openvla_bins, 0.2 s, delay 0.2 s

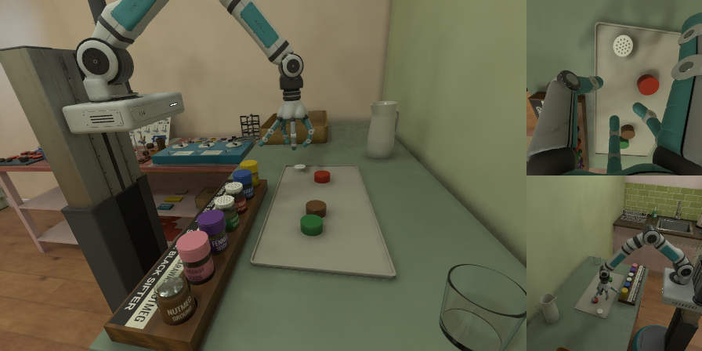R 110 -117 863, 9 92 39, 50 30 -81, 64, tips 0 -40 146, 113 -37 129, 24 32 146, -23 33 146, -113 -37 129. Base. Camera 390, -9 -91 -40

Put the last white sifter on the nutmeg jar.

138 145 154 128 128 128 104 128 128 128 128 128 128 128 128 128 128 128 128 128 128 128 128 128 128
